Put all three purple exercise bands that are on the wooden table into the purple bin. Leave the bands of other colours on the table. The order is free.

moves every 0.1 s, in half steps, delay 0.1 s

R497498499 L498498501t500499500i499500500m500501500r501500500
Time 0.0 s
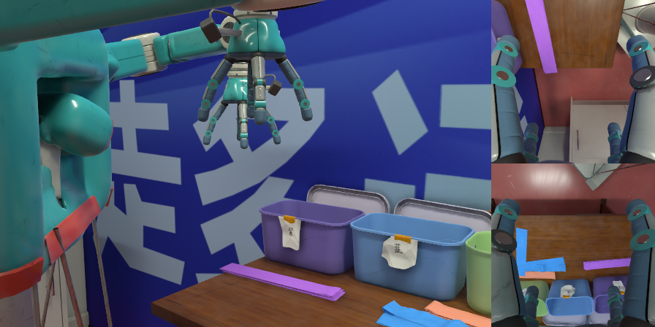C508 R503509423500600500494500600126t500427623i572500623m500572623r428500623e506472353 L496527505499600501506501400126t500573623i573500623m500427623r427500623e439480547

L502508504t500491500i491500500m500509500r509500500
L509522509500496500500t500488500i488500500m500512500r512500500
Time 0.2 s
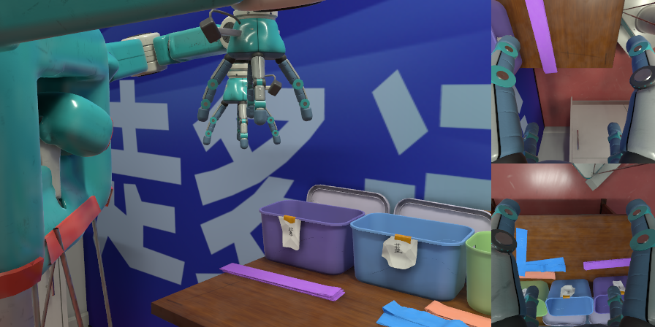C508 R502509423500600500494500600126t500427623i572500623m500572623r428500623e506472353 L496529505499600500506500400121t500567624i567500624m500433624r433500624e439480548

L520542517t500489500i489500500m500511500r511500500
L525560523500496500500t500492500i489500500m500511500r511500500
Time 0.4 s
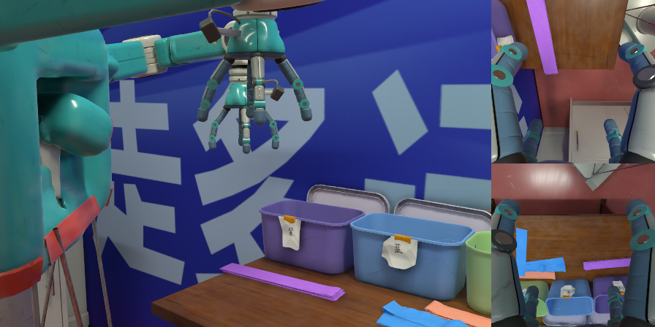C508 R502509423500600500494500600126t500427623i572500623m500572623r428500623e506472353 L499534507499600500508500400107t500560623i560500623m500440623r440500623e439482548

L530576527500494500500t500494500i496500500m500504500r504500500
L532586531t500495500i496500500m500504500r504500500
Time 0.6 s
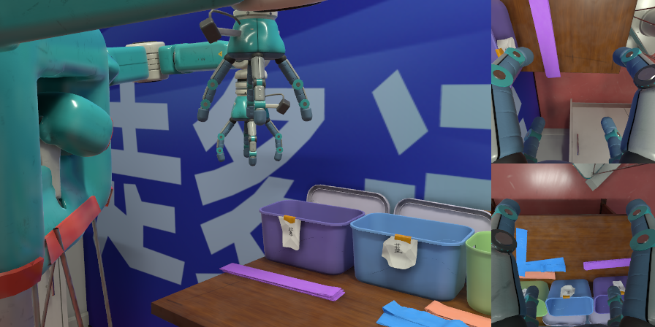C508 R502509423500600500494500600126t500427623i572500623m500572623r428500623e506472353 L502541509499600500510500400100t500557624i557500624m500443624r444500624e441487548

L532592531501496497500t500502500i494500500m500506500r506500500
L531596529501496497500t500491501i476500499m500524499r524500499
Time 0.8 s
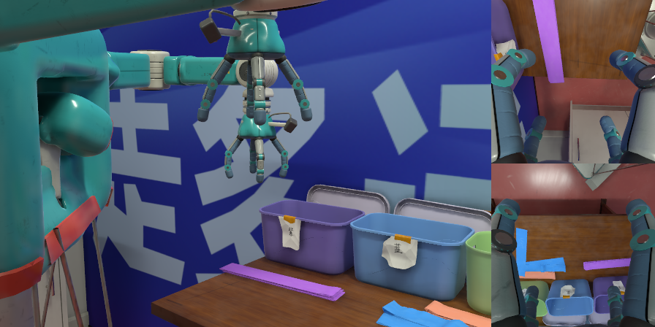C508 R502509423500600500494500600126t500427623i572500623m500572623r428500623e506472353 L505551513500600500511500401097t500555624i555500623m500445623r445500623e443492547

L529596526500496500500t500498500i499500500m500501500r501500500
L525598523500496500500t500488499i488500499m500512499r512500499
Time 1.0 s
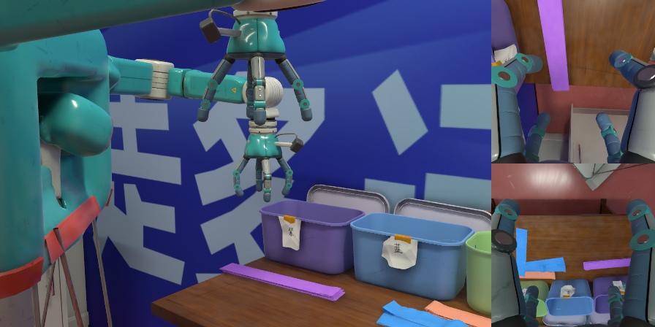C508 R502509423500600500494500600126t500427623i572500623m500572623r428500623e506472353 L509561516499600500512500401081t500551624i543500624m500457624r457500624e445498547

L520600521502494499500t500503499i510500500m500490500r490500500
L516600519
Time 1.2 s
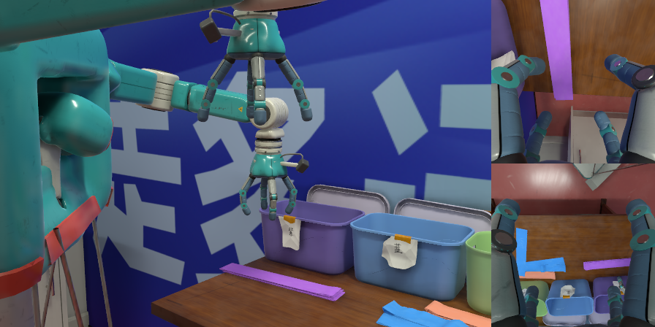C508 R503509423500600500494500600126t500427623i572500623m500572623r428500623e506472353 L511573518499600500515500401078t500548623i544500624m500456624r456500624e447504545

L513600516499496498500
L511600512499496498500i505500499m500495499r495500499
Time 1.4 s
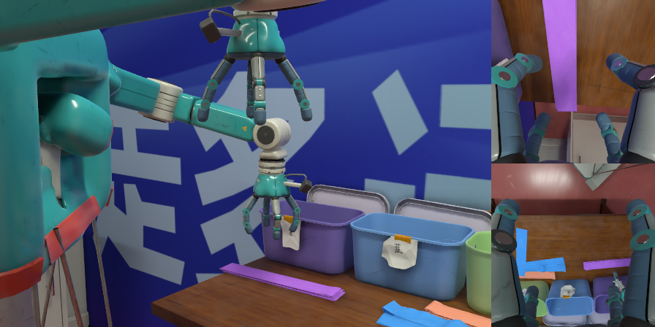C508 R502509423500600500494500600126t500427623i572500623m500572623r428500623e506472353 L513584520500600500516500401091t500553623i552500624m500448624r448500624e448510543

L507590510502496499500
L504574507
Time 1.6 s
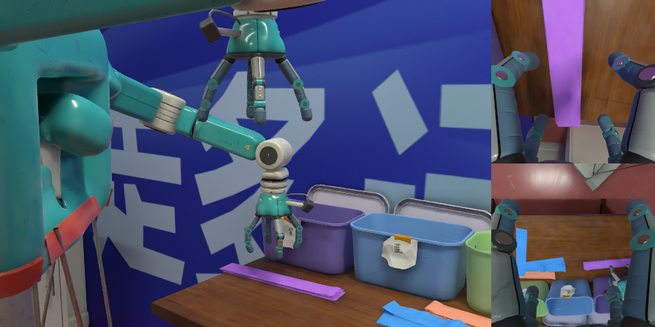C508 R502509423500600500494500600126t500427623i572500623m500572623r428500623e506472353 L514594521500600500517500402093t500554623i553500623m500447623r447500623e450516541

L502552504
L501534502
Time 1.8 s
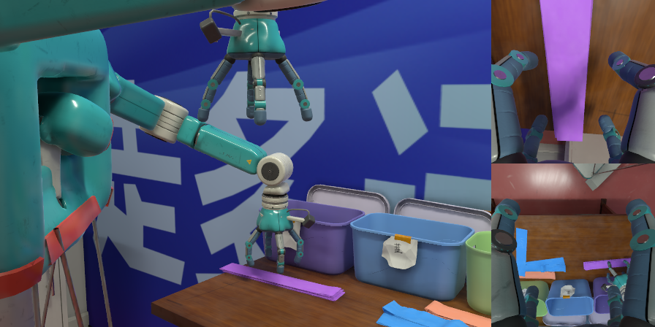C508 R502509423500600500494500600126t500427623i572500623m500572623r428500623e506472353 L515602521500600500518500402094t500554623i554500623m500446623r446500623e451520539

L501518502
L498506501
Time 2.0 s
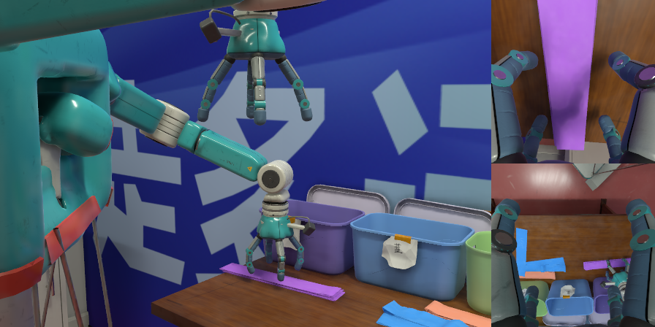C508 R502509423500600500494500600126t500427623i572500623m500572623r428500623e506472353 L515603522500600500518500402094t500554623i554500623m500446623r446500623e451521539

hold
hold
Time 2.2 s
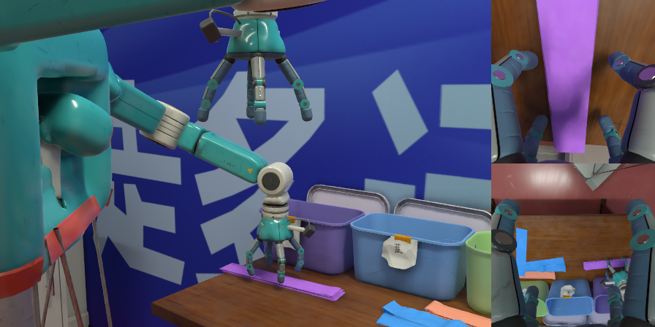C508 R502509423500600500494500600126t500427623i572500623m500572623r428500623e506472353 L515604522500600500518500402094t500554623i554500623m500446623r446500623e451521539

hold
hold
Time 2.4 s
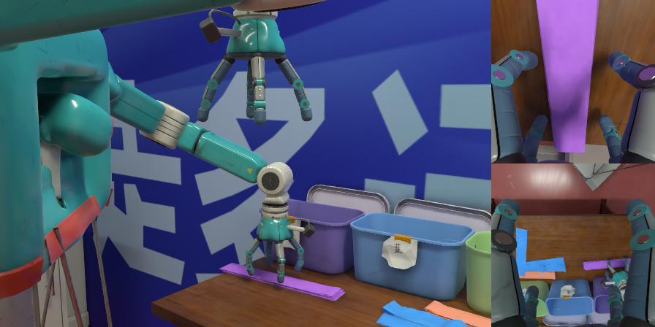C508 R502509423500600500494500600126t500427623i572500623m500572623r428500623e506472353 L515604522500600500518500402094t500554623i554500623m500446623r446500623e451521539

hold
L499494498
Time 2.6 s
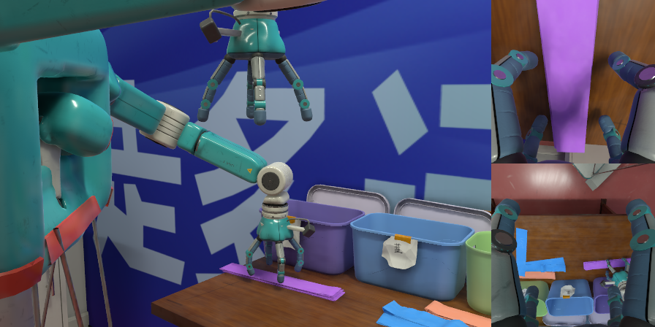C508 R502509423500600500494500600126t500427623i572500623m500572623r428500623e506472353 L515604522500600500518500402094t500554623i554500623m500446623r446500623e451521539

hold
hold
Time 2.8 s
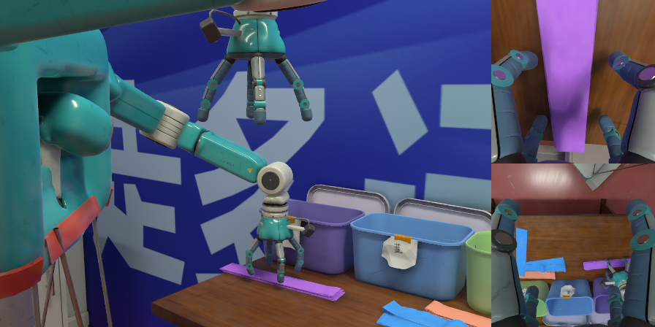C508 R502509423500600500494500600126t500427623i572500623m500572623r428500623e506472353 L515603522500600500518500402094t500554623i554500623m500446623r446500623e451521539

L498496501
hold
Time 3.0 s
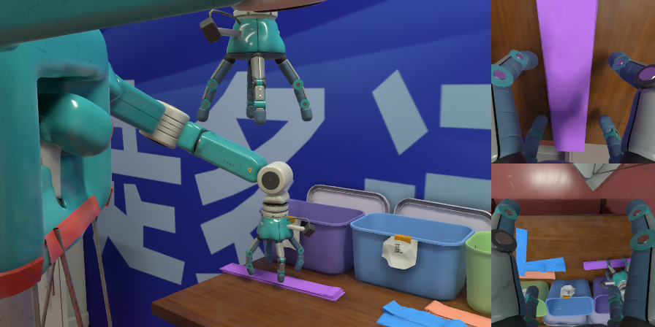C508 R502509423500600500494500600126t500427623i572500623m500572623r428500623e506472353 L515603522500600500518500402094t500554623i554500623m500446623r446500623e451521539

L498498501
L501502502
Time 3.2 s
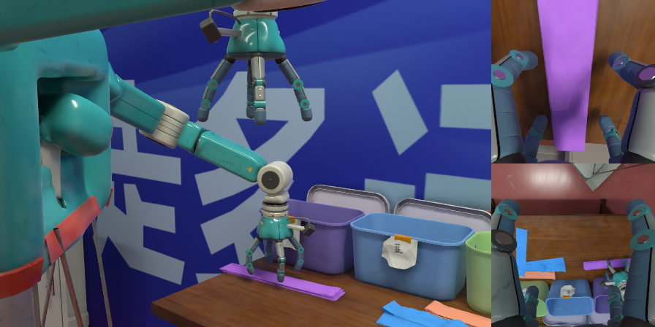C508 R502509423500600500494500600126t500427623i572500623m500572623r428500623e506472353 L515603522500600500518500402094t500554623i554500623m500446623r446500623e451521539

L502506504
L502506504
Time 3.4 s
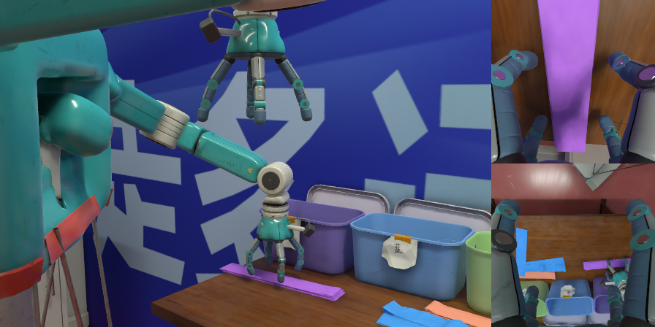C508 R502509423500600500494500600126t500427623i572500623m500572623r428500623e506472353 L515604522500600500518500402094t500554623i554500623m500446623r446500623e451521538

L500506504500502500500
L499508503
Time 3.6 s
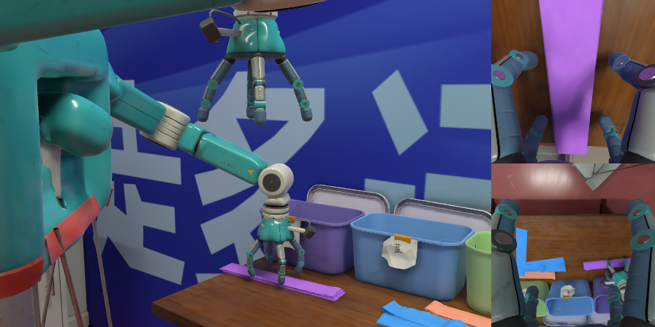C508 R502509423500600500494500600126t500427623i572500623m500572623r428500623e506472353 L515605523500600500517500401094t500554623i554500623m500446623r446500623e451522538

L499508503
L500508500
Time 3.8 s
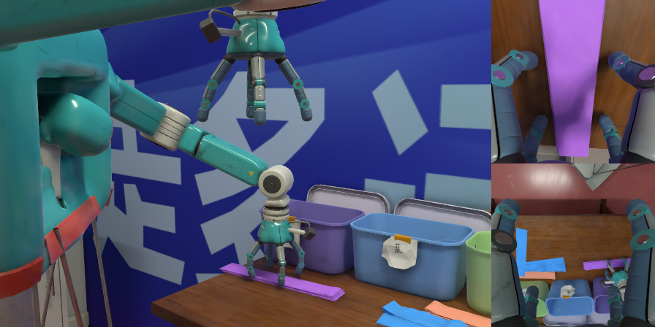C508 R502509423500600500494500600126t500427623i572500623m500572623r428500623e506472353 L515606523500600500517500401094t500554623i554500623m500446623r446500623e452522538

L500508500
L498508501
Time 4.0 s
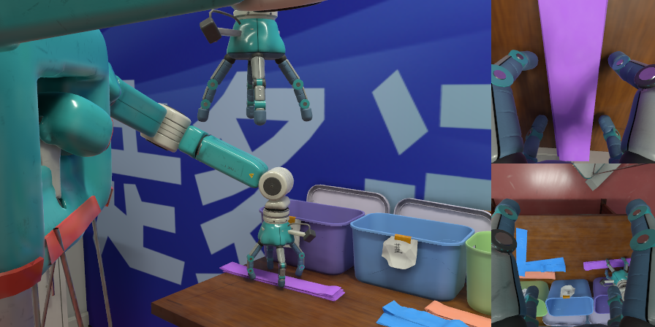C508 R502509423500600500494500600126t500427623i572500623m500572623r428500623e506472353 L515607523500600500517500401094t500554623i554500623m500446623r446500623e452523537

L498508501
L497508499
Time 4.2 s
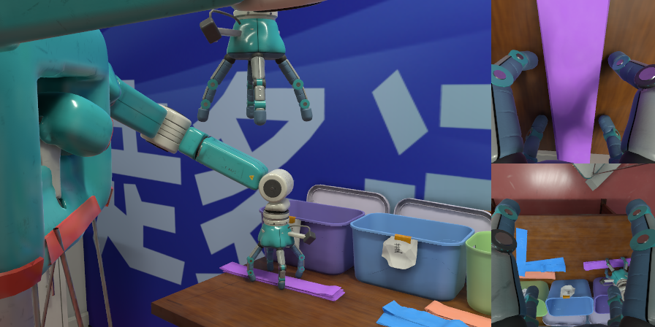C508 R502509423500600500494500600126t500427623i572500623m500572623r428500623e506472353 L515608523500600500517500401094t500554623i554500623m500446623r446500623e452524537

L497498499
hold
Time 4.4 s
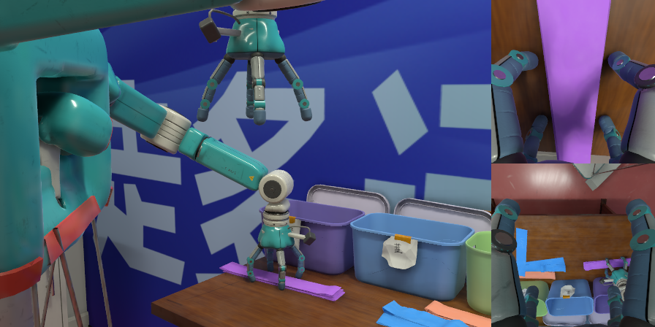C508 R502509423500600500494500600126t500427623i572500623m500572623r428500623e506472353 L515608523500600500517500401094t500554623i554500623m500446623r446500623e452524537

hold
hold
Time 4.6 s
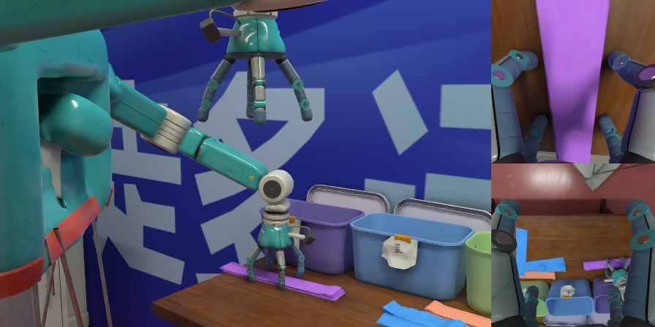C508 R502509423500600500494500600126t500427623i572500623m500572623r428500623e506472353 L515608523500600500517500401094t500554623i554500623m500446623r446500623e452524537

hold
Lr501500501
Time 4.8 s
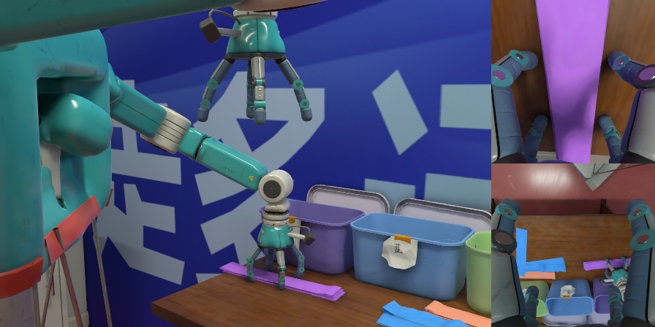C508 R502509423500600500494500600126t500427623i572500623m500572623r428500623e506472353 L515608523500600500517500401094t500554623i554500623m500446623r446500623e452524537

Lt500495500i497500500m500503500r504500500
Lt500493500i494500500m500506500r506500500
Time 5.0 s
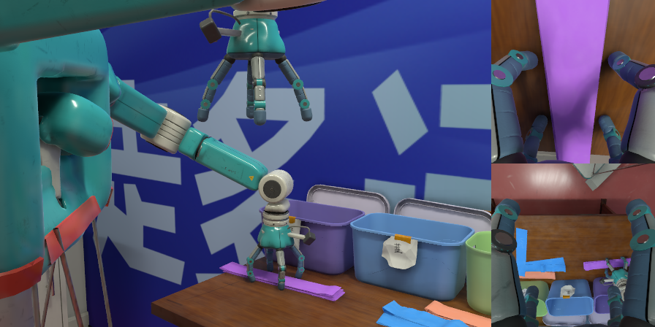C508 R502509423500600500494500600126t500427623i572500623m500572623r428500623e506472353 L515608523500600500517500401093t500553623i554500623m500447623r446500623e452524537

L500500500t500495500r505500500
Li494500500m500506500r506500500
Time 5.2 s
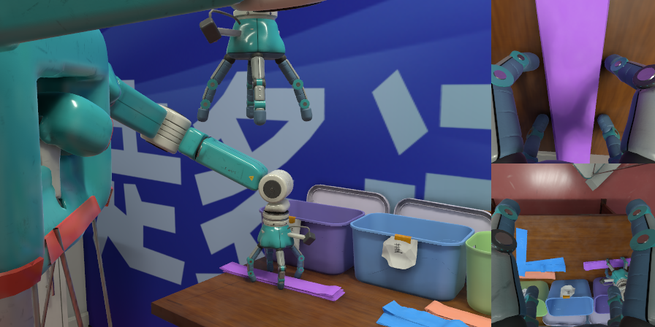C508 R502509423500600500494500600126t500427623i572500623m500572623r428500623e506472353 L515608523500600500517500401085t500549623i550500623m500450623r449500623e452524537

Li494500500m500505500r506500500
L500502500t500499500i494500500m500505500
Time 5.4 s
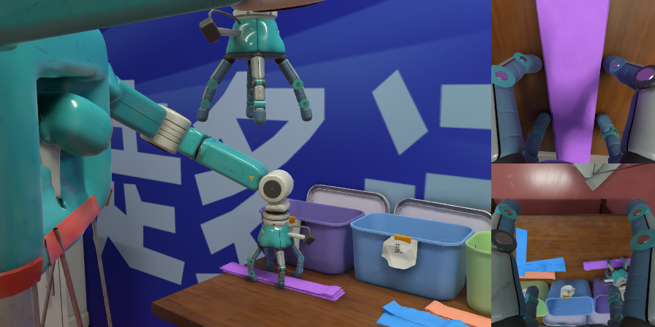C508 R502509423500600500494500600126t500427623i572500623m500572623r428500623e506472353 L515608523500600500517500401082t500548623i548500623m500453623r451500623e452524537

Lt500498500i494500500m500505500r506500500
L497502499t500497500m500505501
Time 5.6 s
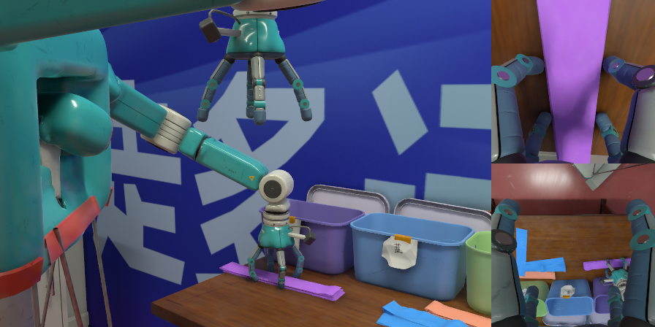C508 R502509423500600500494500600126t500427623i572500623m500572623r428500623e506472353 L516608523500600500517500401079t500548623i545500623m500455623r453500623e452524537

Lt500496500i495500501m500505501r505500501
Lt500495500i495500500m500505500r505500500
